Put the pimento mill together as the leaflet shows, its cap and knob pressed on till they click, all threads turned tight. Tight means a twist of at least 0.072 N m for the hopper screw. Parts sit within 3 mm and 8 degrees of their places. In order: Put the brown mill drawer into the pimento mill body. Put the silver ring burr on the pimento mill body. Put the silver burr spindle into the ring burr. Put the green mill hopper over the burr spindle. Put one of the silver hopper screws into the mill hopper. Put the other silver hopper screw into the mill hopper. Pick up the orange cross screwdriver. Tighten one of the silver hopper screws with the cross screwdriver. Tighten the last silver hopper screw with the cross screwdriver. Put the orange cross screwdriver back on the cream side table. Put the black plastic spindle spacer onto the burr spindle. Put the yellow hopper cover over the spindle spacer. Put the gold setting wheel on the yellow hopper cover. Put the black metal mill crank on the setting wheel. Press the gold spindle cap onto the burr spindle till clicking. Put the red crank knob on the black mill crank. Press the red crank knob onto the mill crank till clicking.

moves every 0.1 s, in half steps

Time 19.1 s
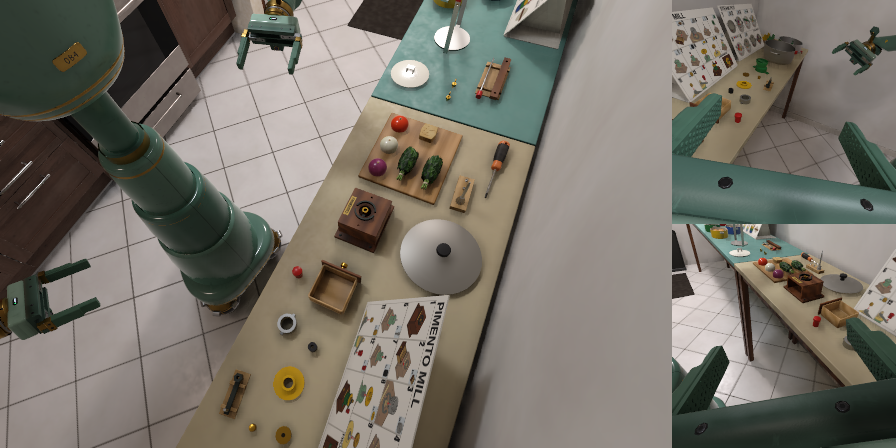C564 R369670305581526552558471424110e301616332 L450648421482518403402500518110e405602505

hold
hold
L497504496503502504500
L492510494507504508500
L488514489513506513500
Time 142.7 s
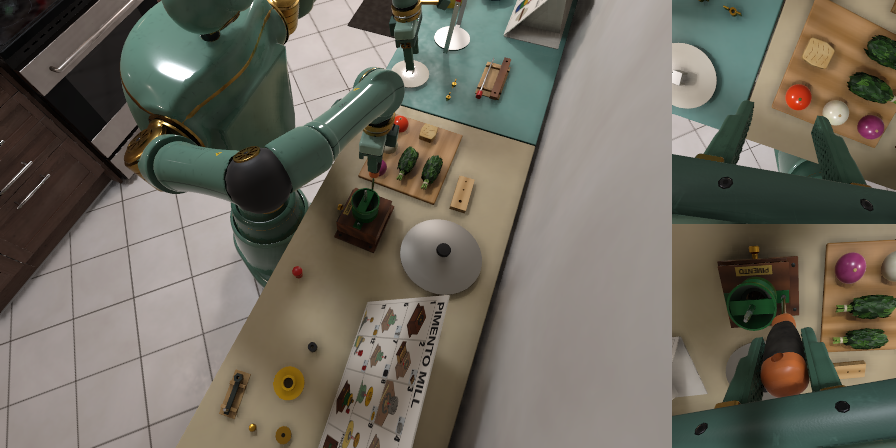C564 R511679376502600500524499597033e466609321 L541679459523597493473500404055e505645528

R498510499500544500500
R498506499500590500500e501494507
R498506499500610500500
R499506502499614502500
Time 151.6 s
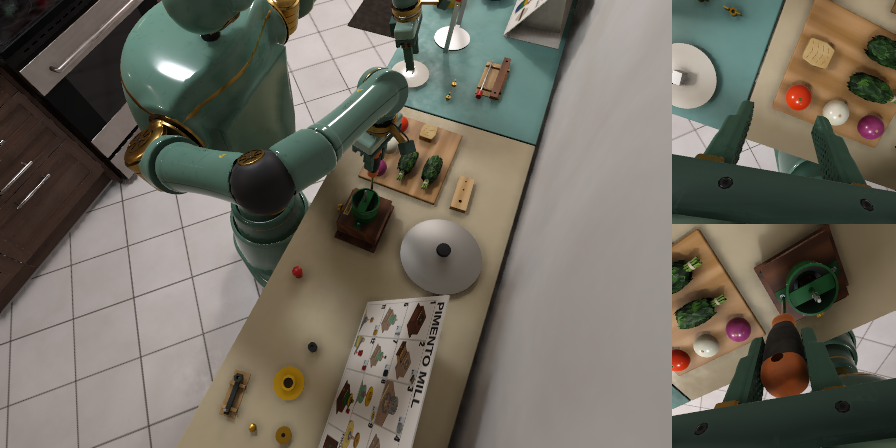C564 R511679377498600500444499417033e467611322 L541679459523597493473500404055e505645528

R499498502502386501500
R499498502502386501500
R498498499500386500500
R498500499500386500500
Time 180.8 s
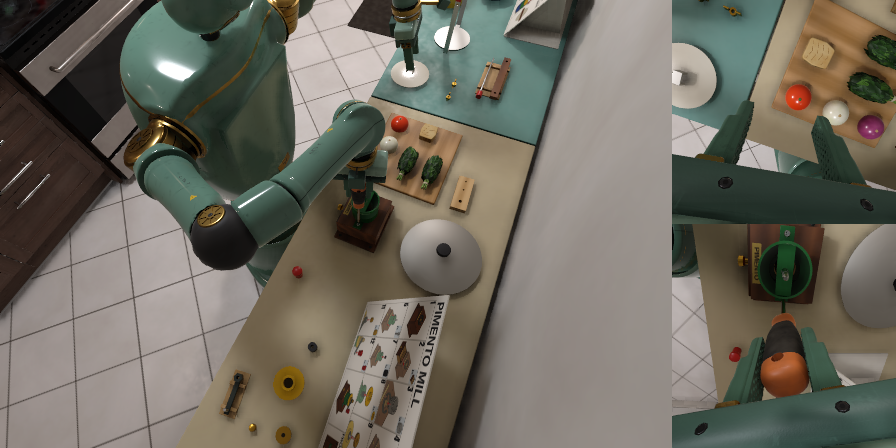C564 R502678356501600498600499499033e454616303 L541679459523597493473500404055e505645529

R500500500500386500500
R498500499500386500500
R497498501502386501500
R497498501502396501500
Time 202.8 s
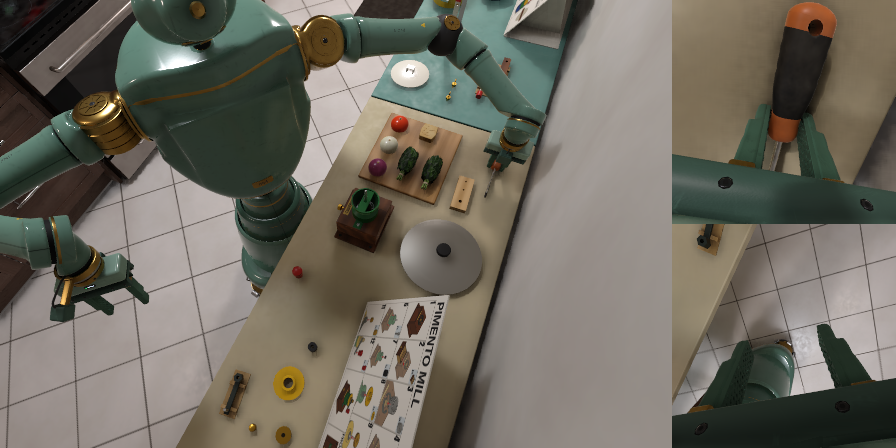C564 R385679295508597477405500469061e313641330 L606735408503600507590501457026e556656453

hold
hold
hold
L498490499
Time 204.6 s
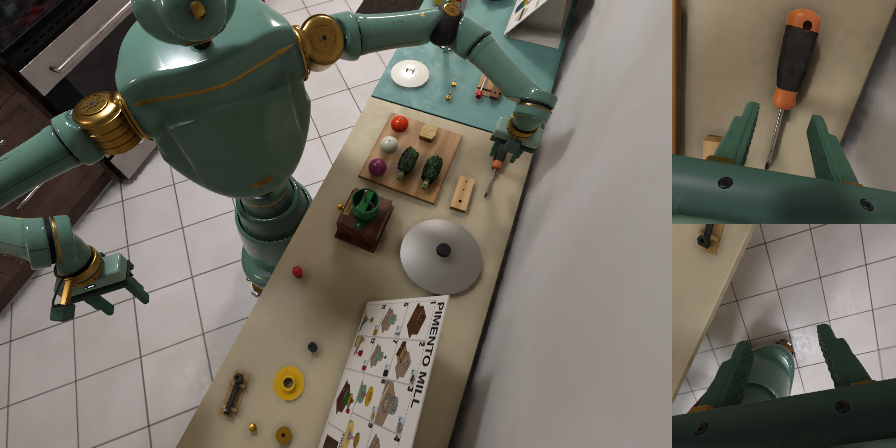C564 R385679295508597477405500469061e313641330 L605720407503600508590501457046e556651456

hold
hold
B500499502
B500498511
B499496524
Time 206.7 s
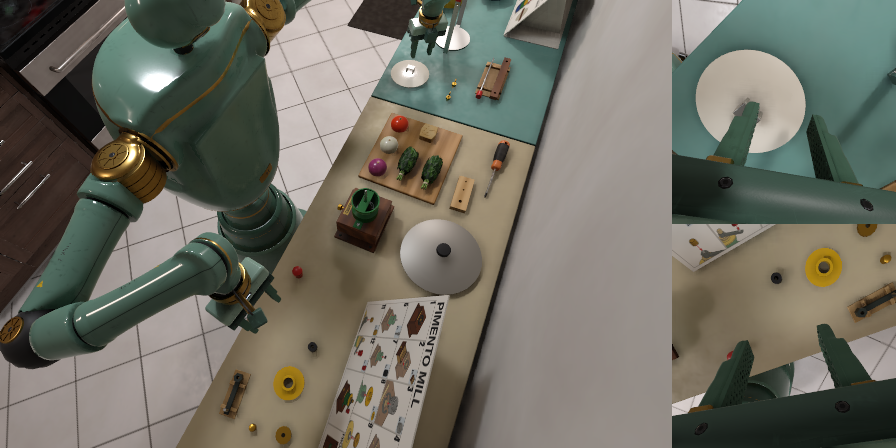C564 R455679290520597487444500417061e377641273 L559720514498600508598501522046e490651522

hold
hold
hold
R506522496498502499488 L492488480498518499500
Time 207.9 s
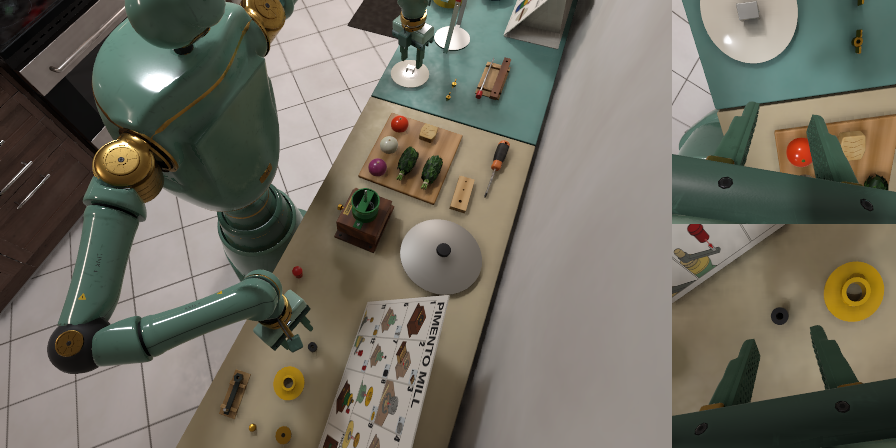C564 R468718284525595479436499423049e386652273 L545699480512599501565493424046e483643527

R516550490 L463444409502582492500
R507526495497502496500 L463444409505582491500
L463444409505582489500
R500500500 L464446412505578489500
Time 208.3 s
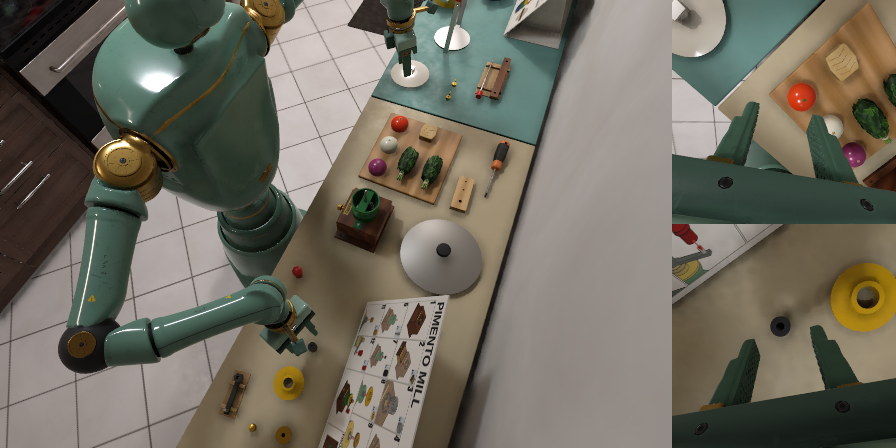C564 R470723283526594477435500424049e388655273 L537687460519598496509494401046e488645524

L466448418507574490500
L474458433506558492500
L481472452505540494500
L489486477502522496500
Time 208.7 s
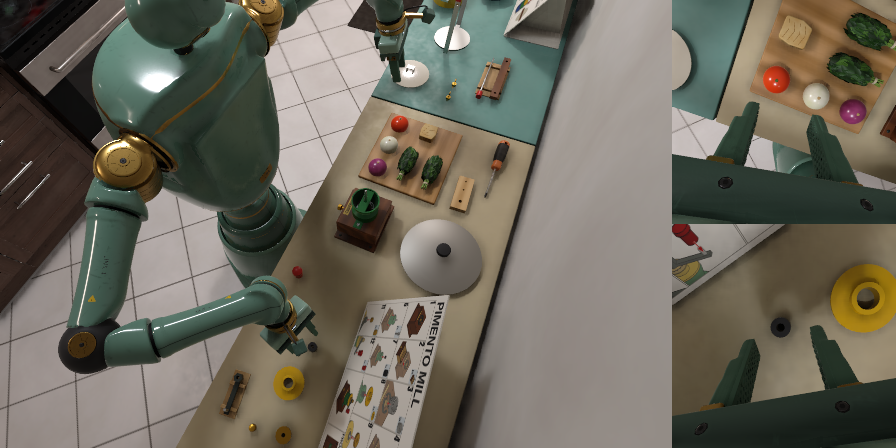C564 R470723282526594477435500424049e388655273 L531679448523597493470500404046e496648517

hold
hold
hold
hold
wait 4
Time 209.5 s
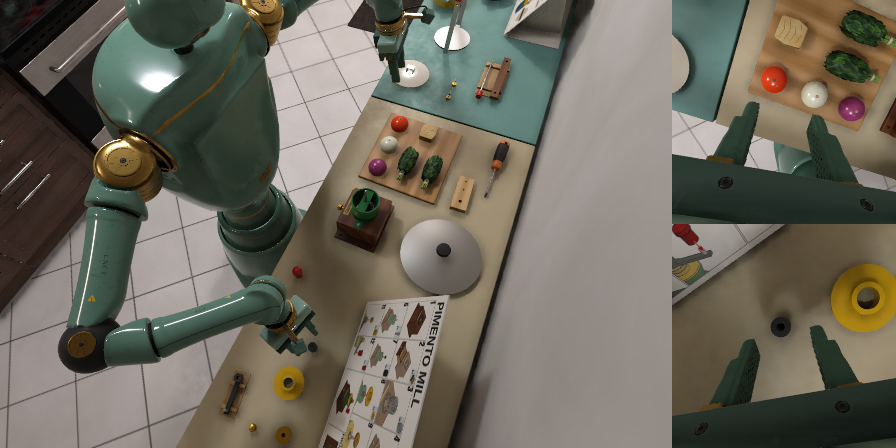C564 R470723282526594477435500424049e388655273 L531679448523597492469500405046e497648517

R507514499502498501500
R513530497e518506500
R514538494 Le499494502
R513536493
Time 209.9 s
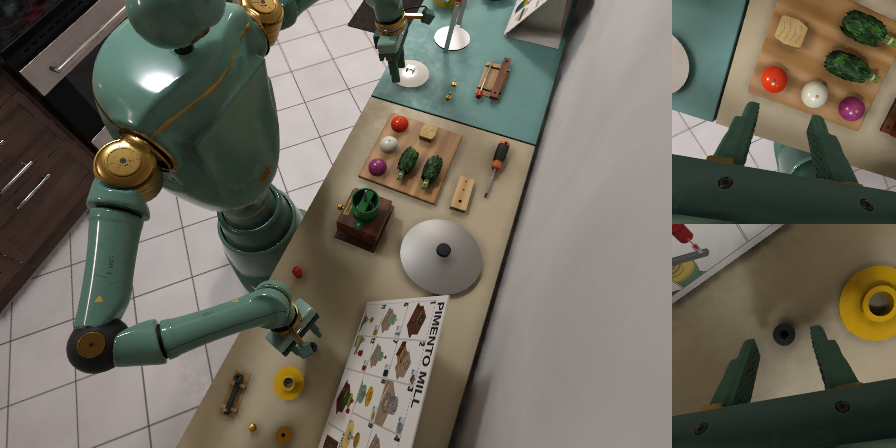C564 R472729282526594478436500423049e391657273 L531679448523597492469500405046e497648517

R507530495
R504520496
R504510497
hold
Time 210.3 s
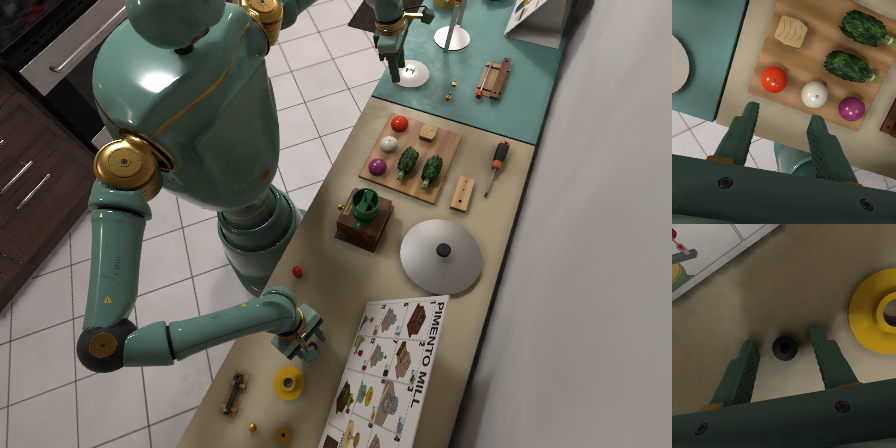C564 R473734281526594478436500423049e393659273 L531679448523597492469500405046e497648517

hold
hold
R498498499500500500460
R500500500500500500460
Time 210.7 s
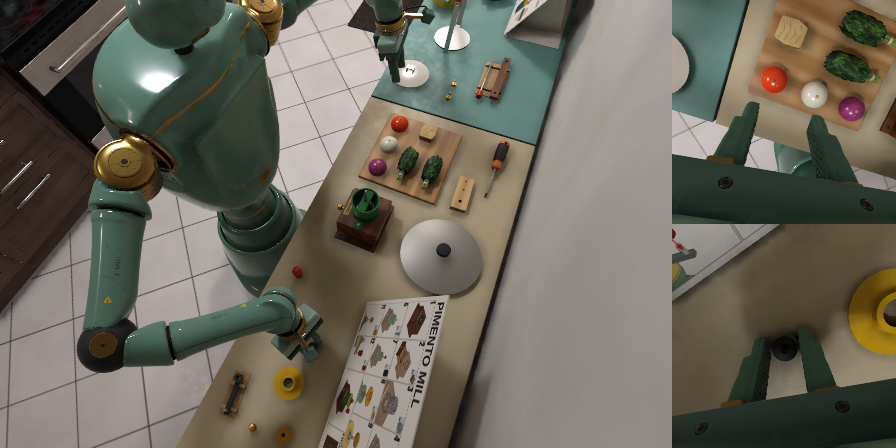C564 R473734281526594478436500423021e393659273 L531679448523597492469500405046e496648517

R500500500500500500473
hold
R501492503
R503476508500498500500
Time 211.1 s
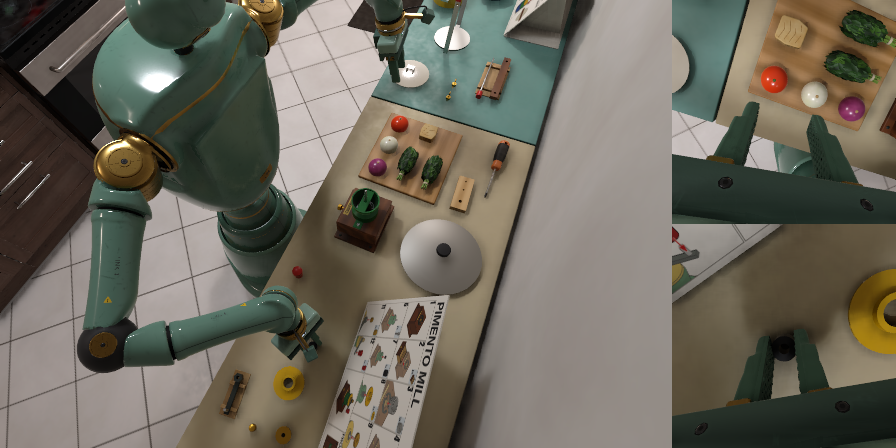C564 R474733281526594478436500423020e393659273 L531679448523597492469500405046e496648517

R509462527500492500500
R521456556500486500500
R530450578501480503500
R536444588501476503500
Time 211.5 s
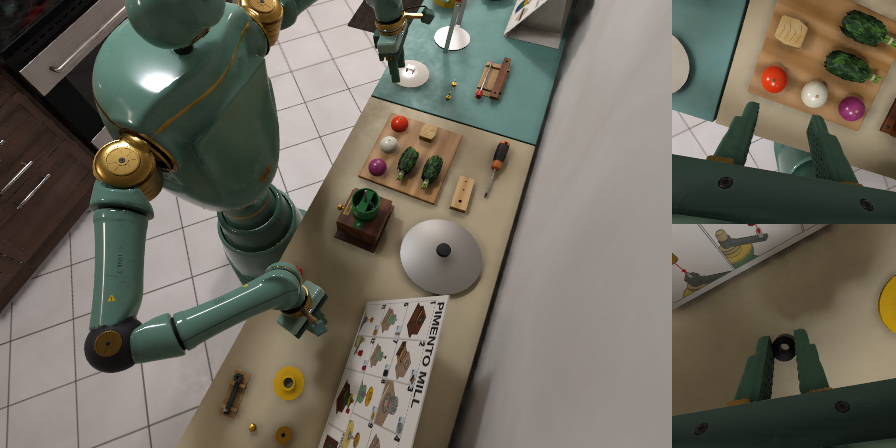C564 R479722294528594482445500416020e398657273 L531679448523597492469500405046e497648517

R538442593501476503500
R537442595502476501500e569480510
R538442598502474501500
R538440598502474501500
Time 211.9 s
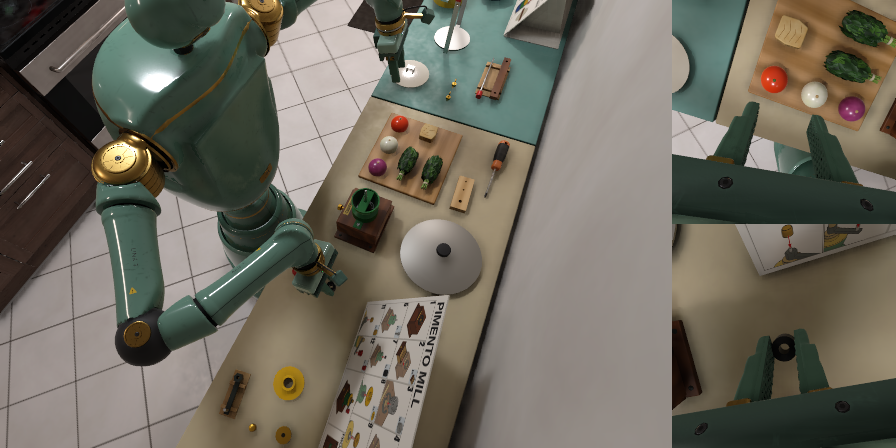C564 R487710315530595487462499407020e412653275 L531679448523597492469500405046e497648517

R539442596502476501500
R539442596502474501500
R538442598500474500500
R538442598501474498500
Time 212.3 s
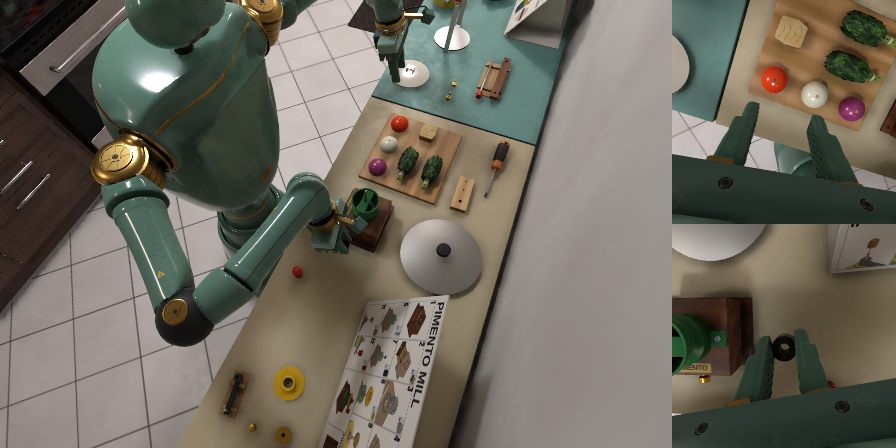C564 R495697336531595493481499402020e430647282 L531679448523597492469500405046e497648517

R538446598501474498500
R538446598501474498500
R538450598501474498500
R538456598502474496500
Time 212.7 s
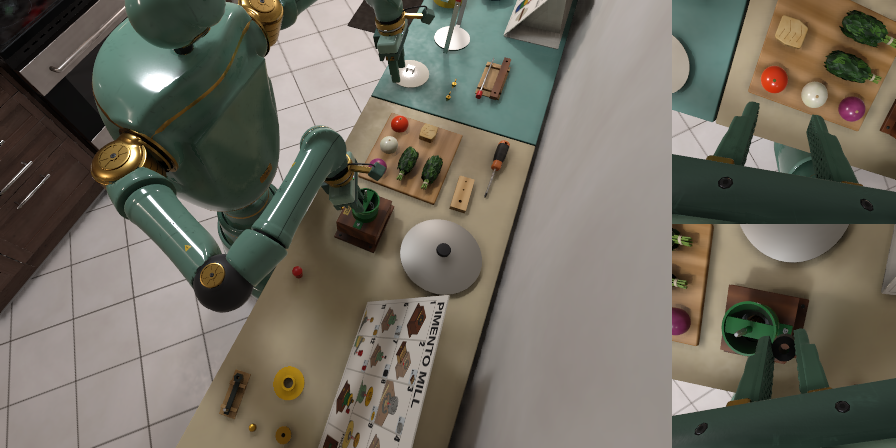C564 R504686357532595499500499400020e446641294 L531679448523597492469500405046e497648517

R530476578502480496500
R517508547501488498500
R506522519
R501514503501498498500 L498498499
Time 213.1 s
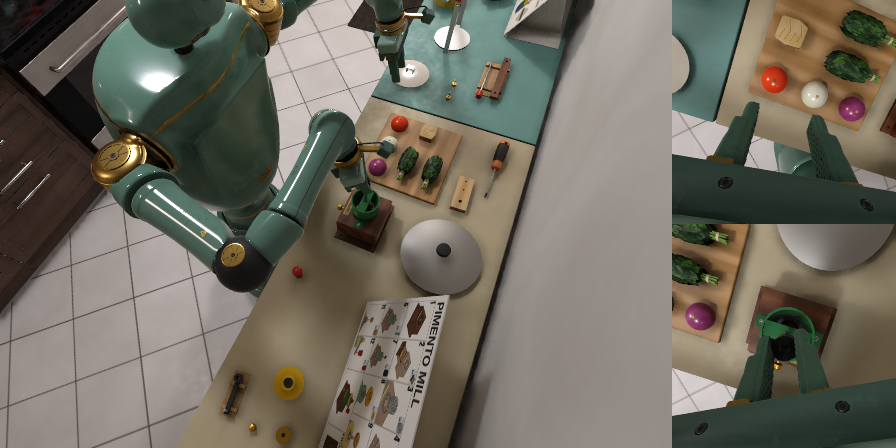C564 R507687366533594502508500400020e453641302 L531679448523597492469500405046e496648517

hold
hold
R499498502
R501502503
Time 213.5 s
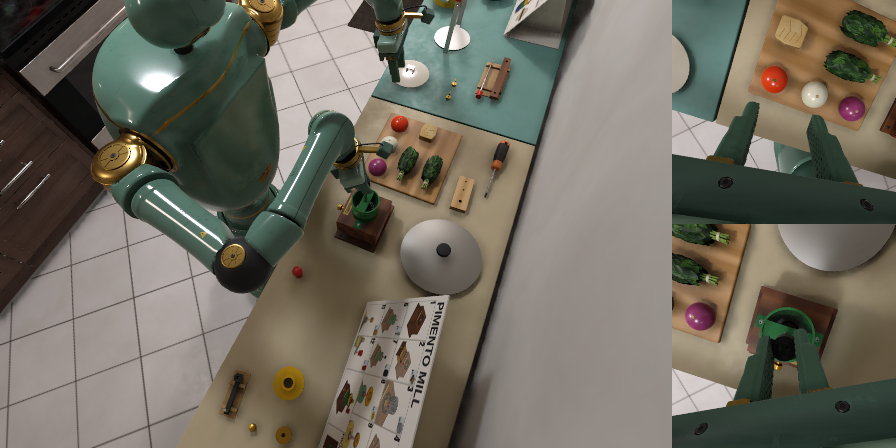C564 R507687366534594503508500400020e453641302 L531679448523597492469500405046e496648517

R501506503
R500510504
R501510503
R500512500
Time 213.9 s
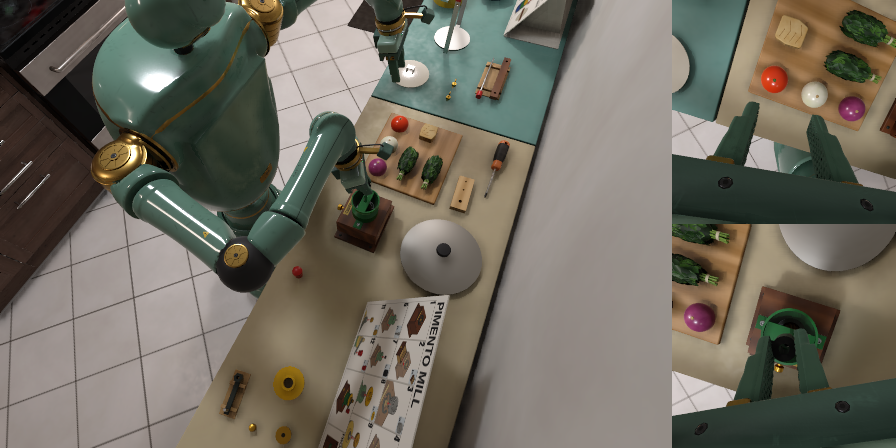C564 R508690367534594503508500400020e454642302 L531679448523597492469500405046e496648517

R498514499
R498516499
R500516500
R500512500
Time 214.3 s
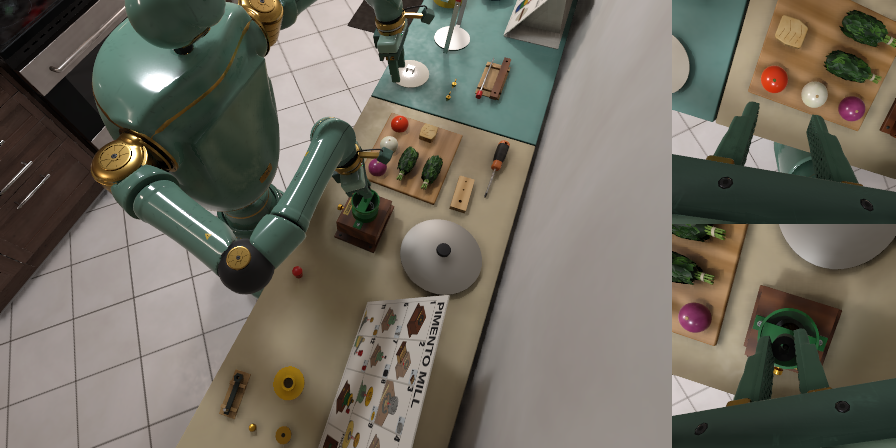C564 R508693366534594503508500400020e453644302 L531679448523597492469500405046e496648517

hold
hold
hold
R497516501
R497532501
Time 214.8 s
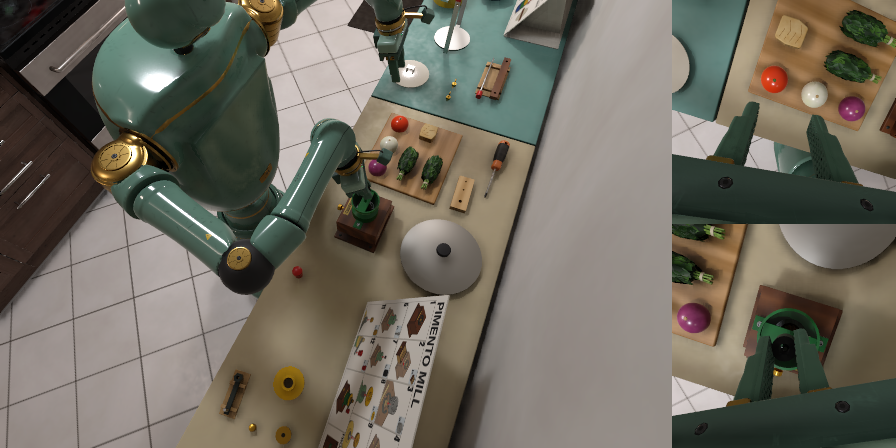C564 R508695367534594503508500400020e453645302 L531679448523597492469500405046e496648517

R500538500
R498538499
R500532500
R500516500
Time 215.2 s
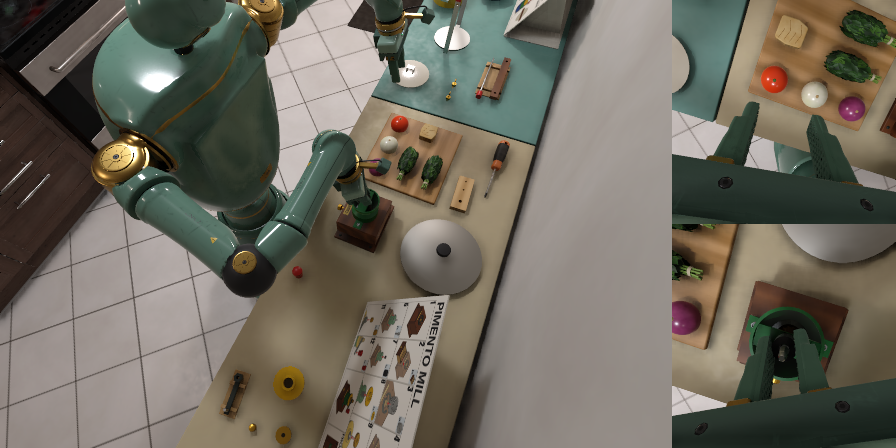C564 R508702367534594503508500400020e453650302 L531679448523597492469500405046e496648517

hold
hold
hold
R498502499500500500516
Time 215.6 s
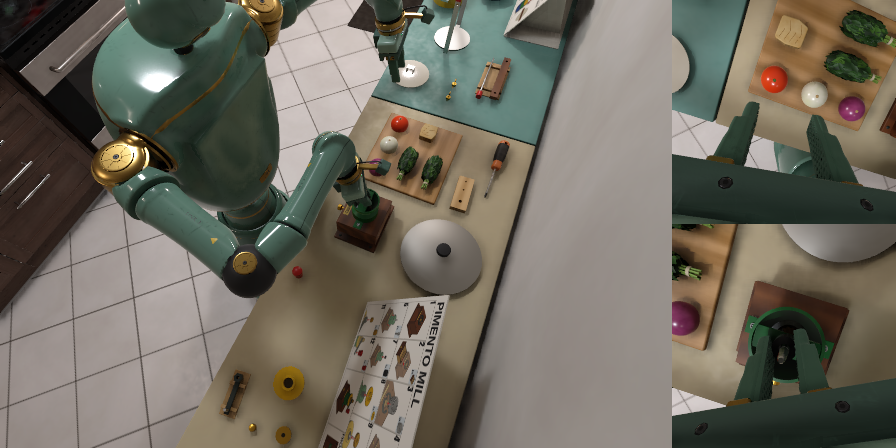C564 R508703367534594503508500400020e453650302 L531679448523597492469500405046e496648517

hold
R500502500
hold
R497496501
R493482501
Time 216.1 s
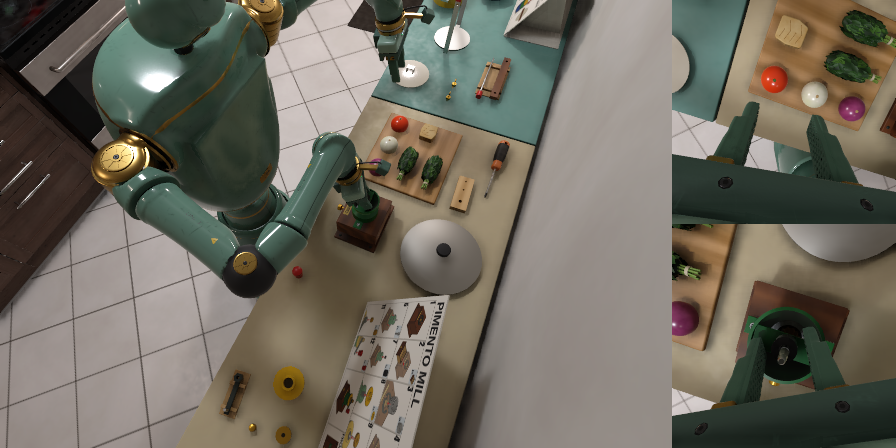C564 R508703367534594503508500400036e453651302 L531679448523597492469500405046e496648517

R487466498
R483452498
R480444499
R480452499
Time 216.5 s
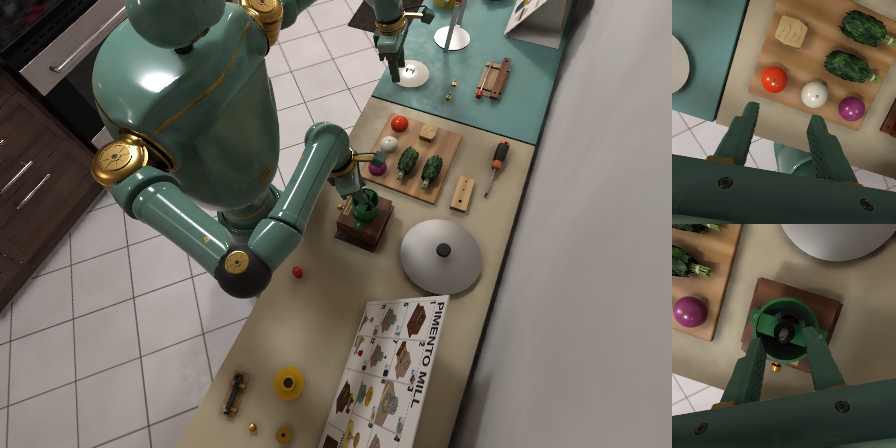C564 R504694366534594503508500400036e452645300 L531679448523597492469500405046e496648517

R487466498
R494480499
hold
hold
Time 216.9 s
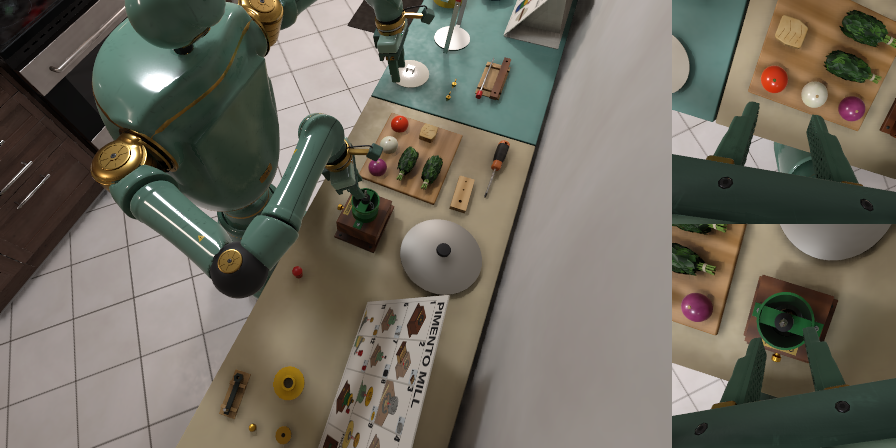C564 R503689366534594503508500400036e452642300 L531679448523597492469500405046e496648517

hold
R488506476500506500524
R474512449501514503500
R462520420501524503500
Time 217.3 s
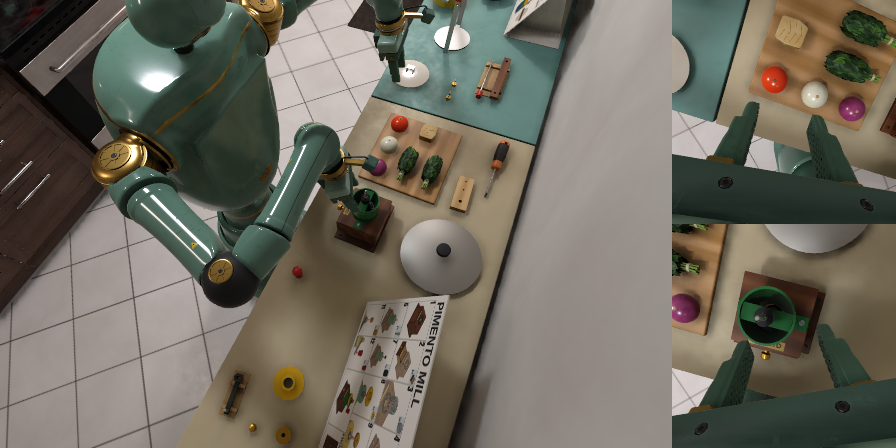C564 R499691359533594501501500400060e448642296 L531679448523597492469500405046e496648517

R454524400500530504500
R450526391500530504500
R451528390501532503500
R449528389499532502500
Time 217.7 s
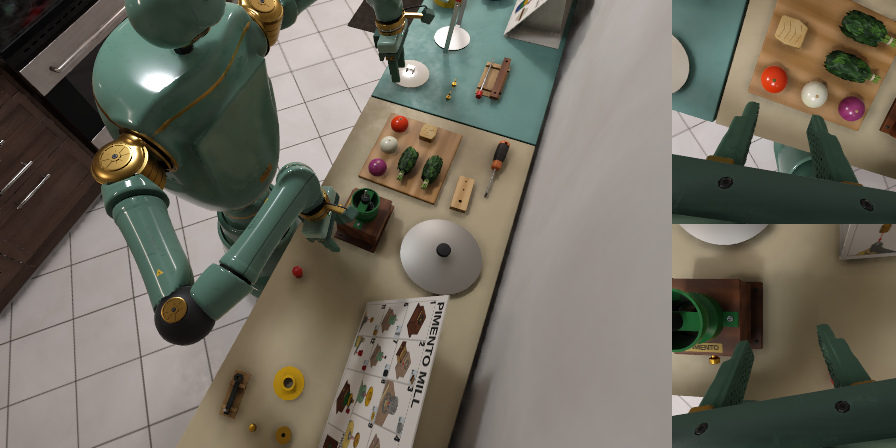C564 R489697335531595494478501403060e431646282 L531679448523597492469500405046e496648518

R449528389498532504500
R448530391498534504500
R448530391499534502500
R448530391497532501500
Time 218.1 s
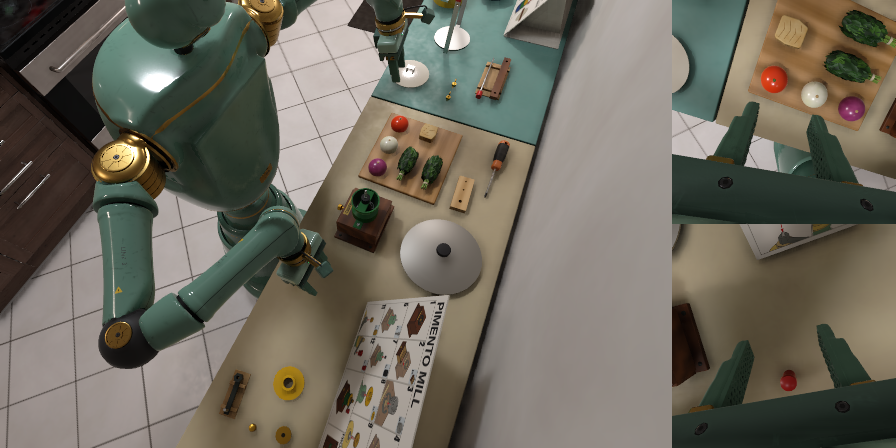C564 R478704311527595487455500411060e409648274 L531679448523597492469500405046e496648518

R449530389497532501500
R451530390498532499500
R450530391498532499500
R450532391496532498500
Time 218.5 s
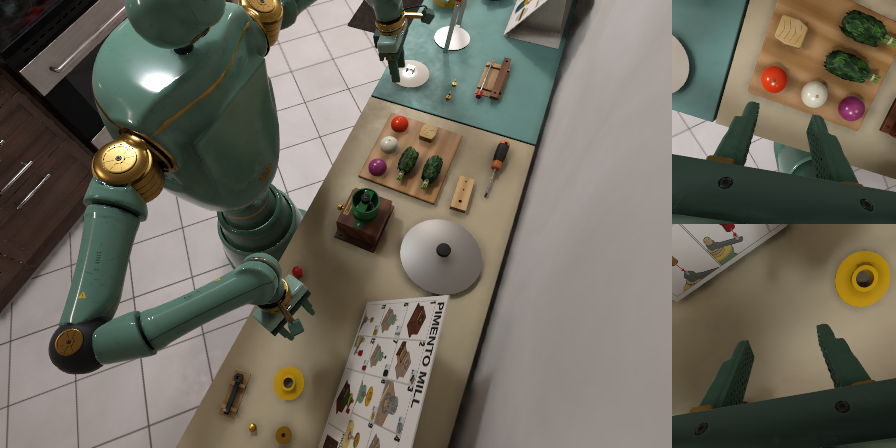C564 R467710288523595480435500424060e389650272 L531679448523597492469500405046e496648518

R451536392496532498500
R451540397496530498500
R456542406496528498500
R472542432497520496500
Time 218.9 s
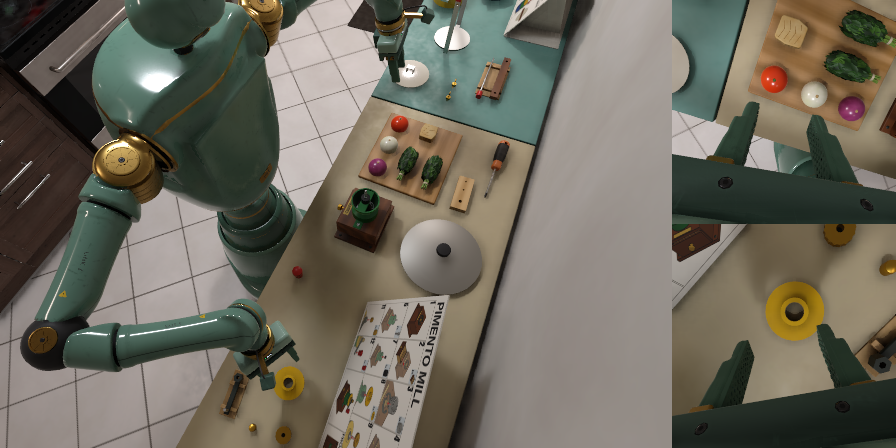C564 R457720266520594473420500440060e377650274 L531679448523597492469500405046e496648517

R488538462496510498500
R497524485
hold
hold
hold
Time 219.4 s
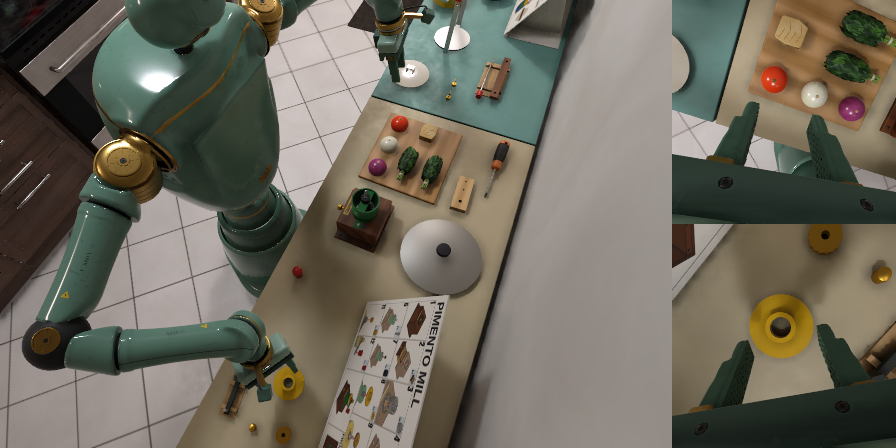C564 R456724263519594472418499442060e376651274 L531679448523597492469500405046e496648517

R507514499501500498500
R513528497
R513534493
R509534491
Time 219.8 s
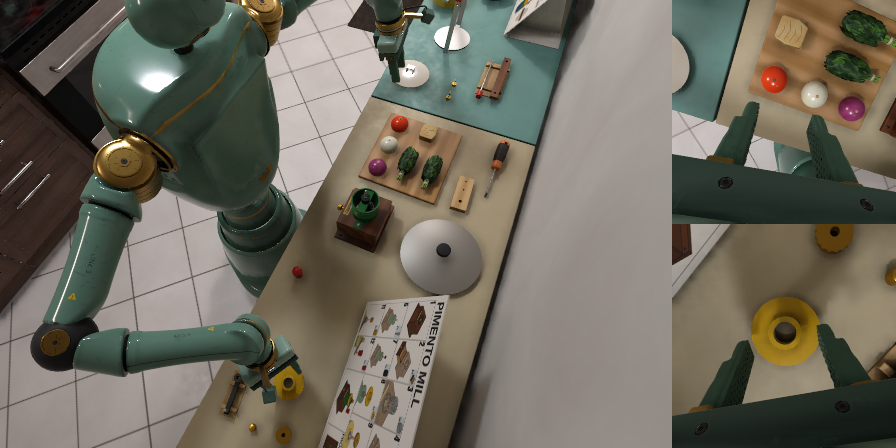C564 R458729262520594472418500442060e379653274 L531679448523597492469500405046e496648517

R506528492e514504498
R504518496
hold
R500502500
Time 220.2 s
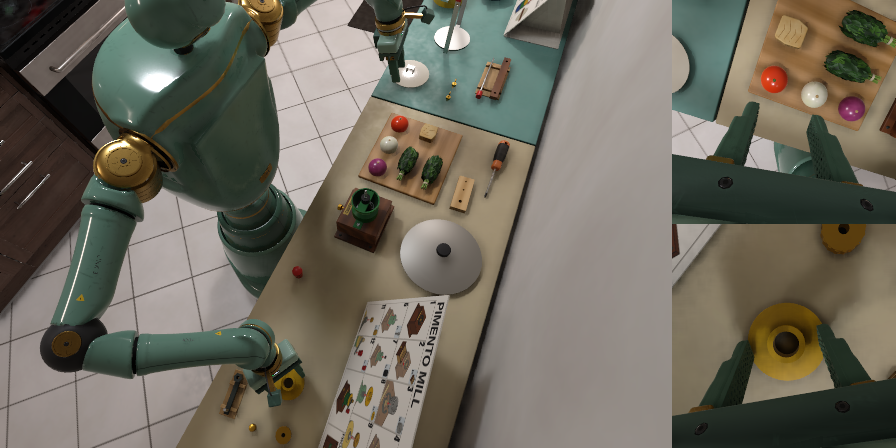C564 R460733261520594472418500442060e382654273 L531679448523597492469500405046e496648517

hold
hold
R500498500500500500460
R500498500500500500460
R500500500500500500460
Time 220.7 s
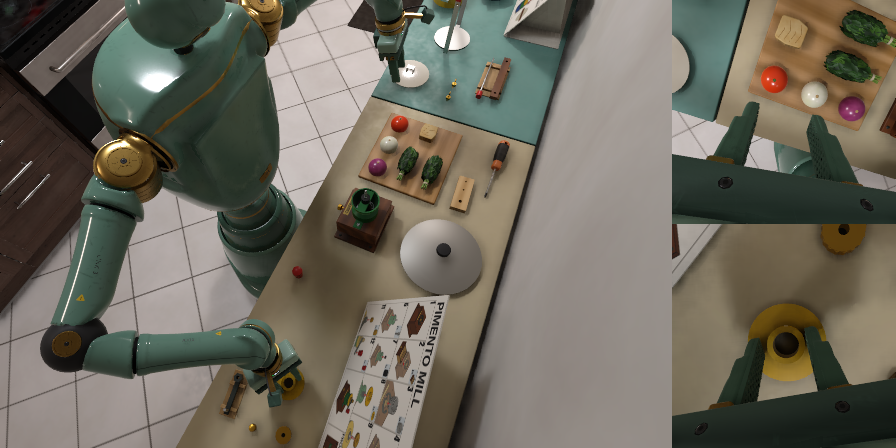C564 R460733261520594472418500442033e382654273 L531679448523597492469500405046e496648517

R498500499500500500490
R499496502500500500490
R502482505500500500490
R506464514500496500500
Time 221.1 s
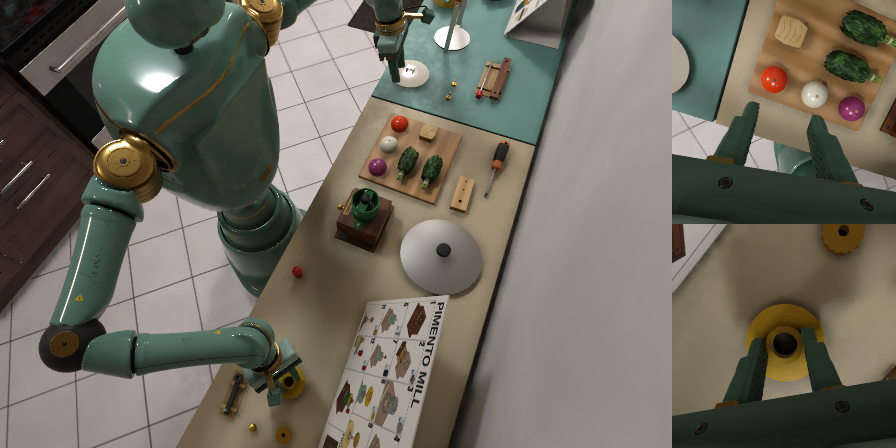C564 R460731261520594472419500442033e381654273 L531679448523597492469500405046e496648517

R518450540501488498500
R529444566501482498500
R539440587503476499500
R544440599503472499500
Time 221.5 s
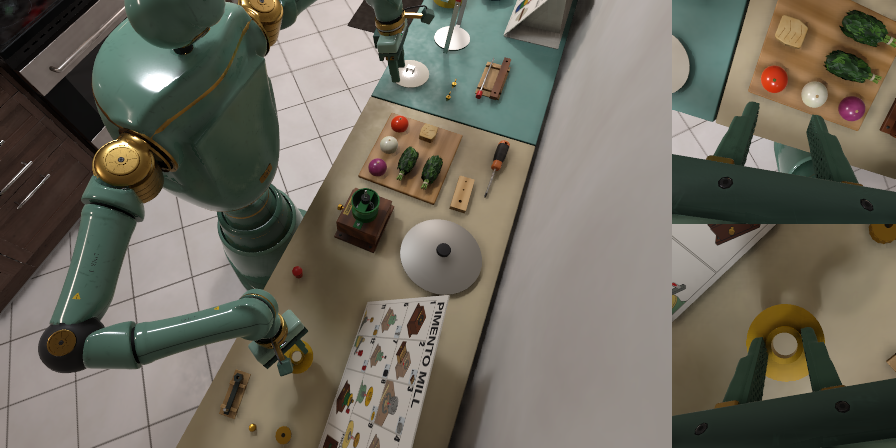C564 R467719277525594476428502430033e383652273 L531679448523597492469500405046e496648517

R547442602502470496500
R549444603500470496500e555490497
R548446605500470496500e564488499
R547448607500468496500e571488502
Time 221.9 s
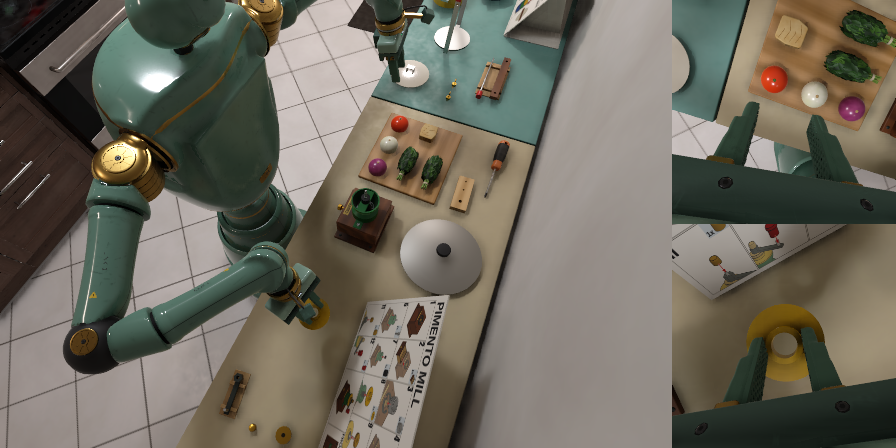C564 R477707299533593483446503416033e395650272 L531679448523597492469500405046e496648517

R547450607501468494500
R548450605501470494500
R547450607499470493500
R549452608499470493500
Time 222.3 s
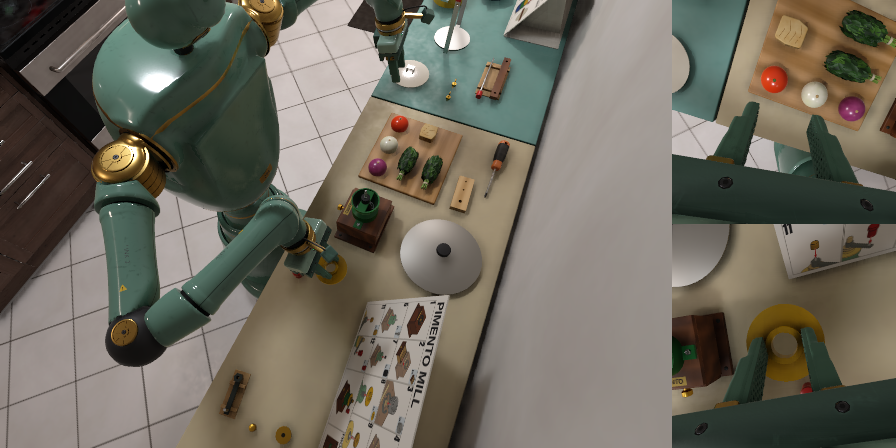C564 R487696322540591490467505406033e412647275 L531679448523597492469500405046e496648517

R549454608497470492500
R548456609497470492500
R548460609496470491500
R548464609496468489500
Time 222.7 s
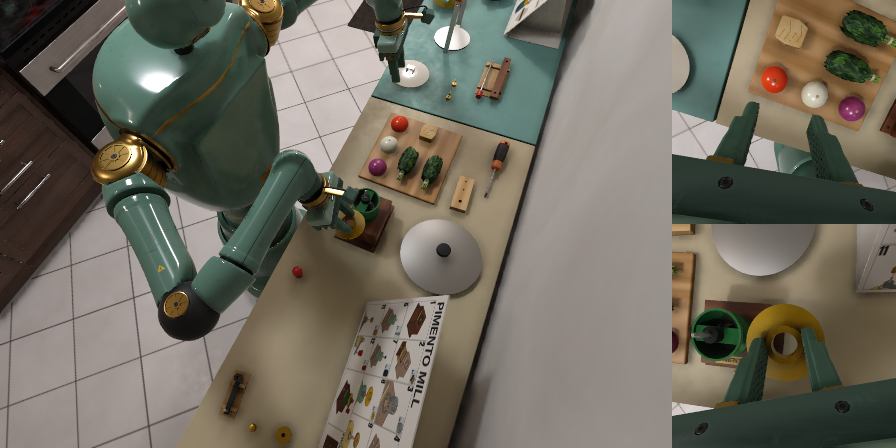C564 R498687346547588497489503401033e433643284 L531679448523597492469500405046e496648517

R548472609496468489500
R545484606496472489500
R534514575497480492500
R519544541498488495500
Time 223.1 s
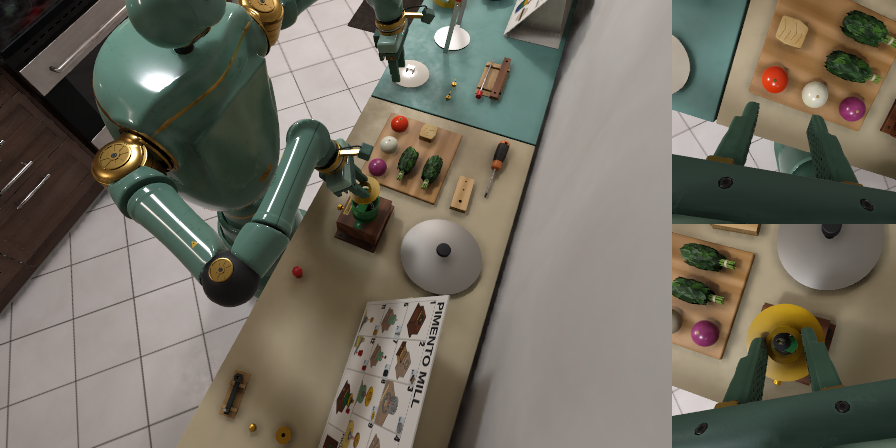C564 R506687365552586503507500400033e448642296 L531679448523597492469500405046e497648517

R506556514
R499550502501498498500
R498530499
R498510499
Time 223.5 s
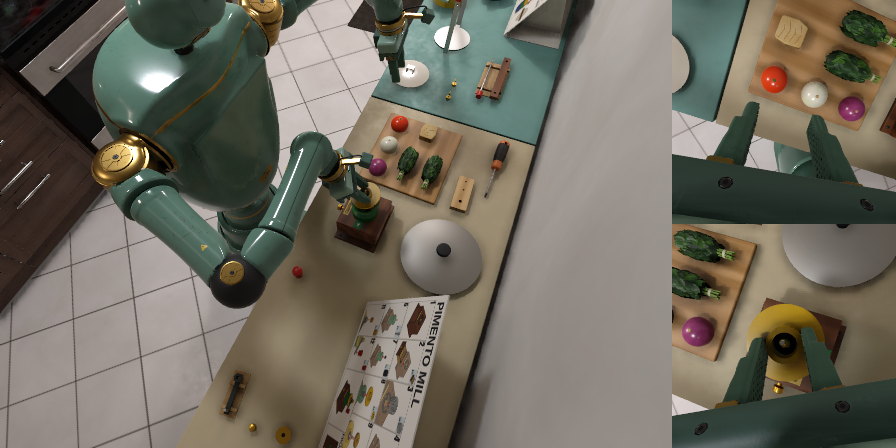C564 R507696366553585505509500400033e449649297 L531679448523597492469500405046e496648517

hold
R498500499
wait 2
R497500501
R496504500
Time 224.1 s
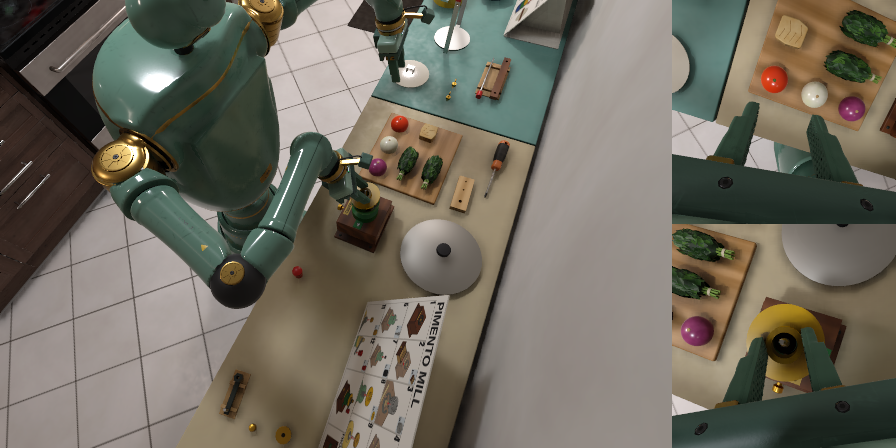C564 R506696366553585504509500400033e449649297 L531679448523597492469500405046e496648517

R496508500501500498500
R498508499
R500506500
R500506500
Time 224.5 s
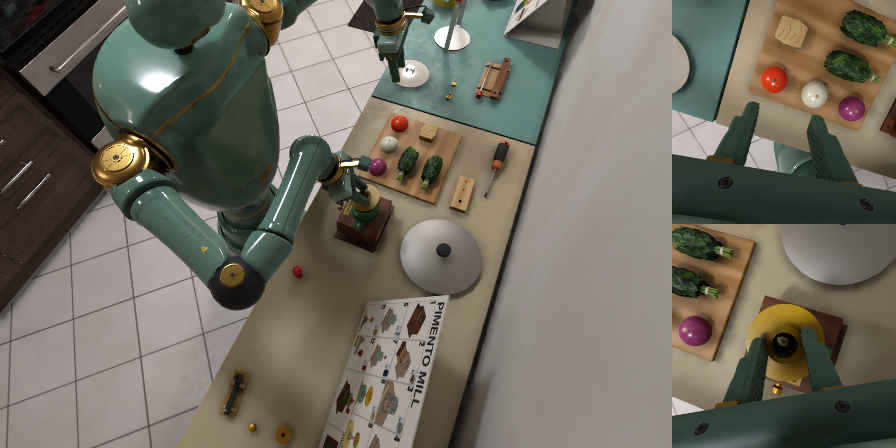C564 R506698366553585505509500400033e449650297 L531679448523597492469500405046e496648517

R502504501
R506502501
R509502500
R509502500499500502500
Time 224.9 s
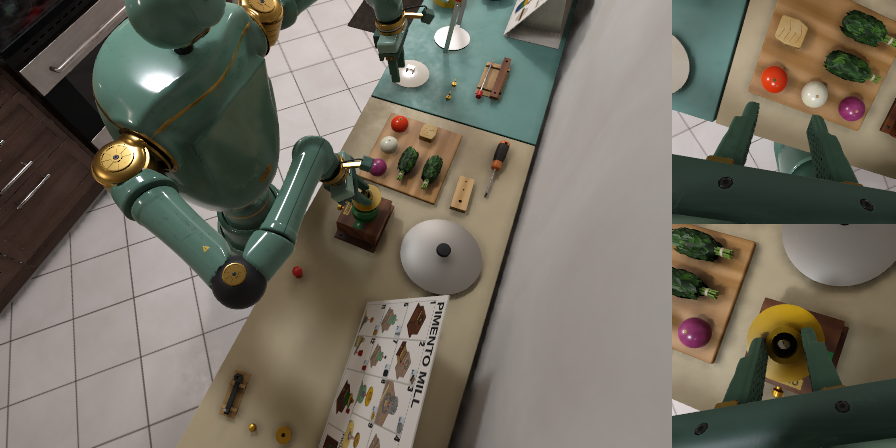C564 R508699366553585505509500400033e449651297 L531679448523597492469500405046e496648517

R504500500497500505500
R502500501497500510500
R500504500499500515500
R498504499500500518500
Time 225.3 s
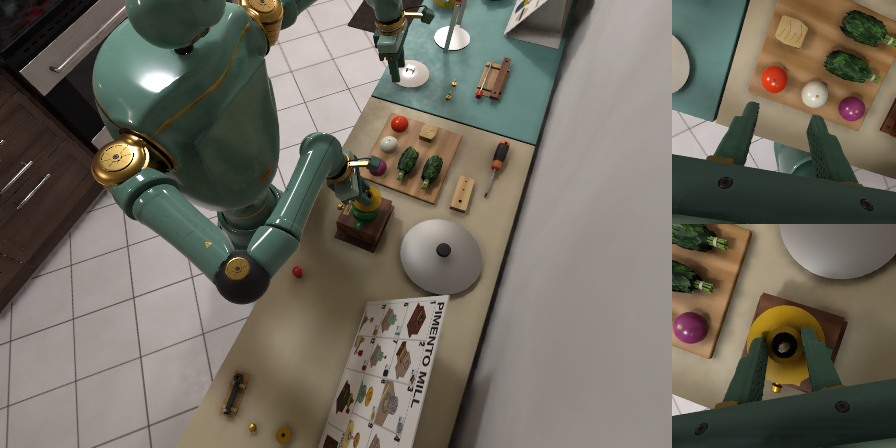C564 R508699366544590504509500400033e451649299 L531679448523597492469500405046e496648517

R497502501500500513500
hold
hold
hold
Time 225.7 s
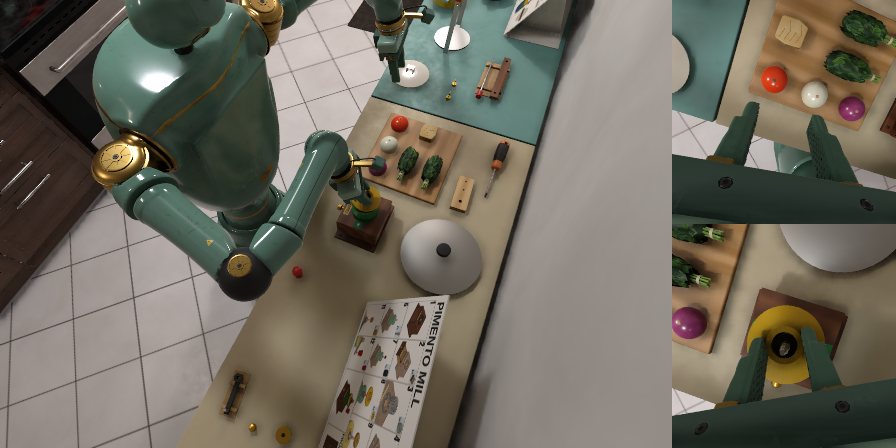C564 R508700367541591504509500400033e452649300 L531679448523597492469500405046e496648517

R498504499499500506500
R496508498497500514500
R498508499
R498506499
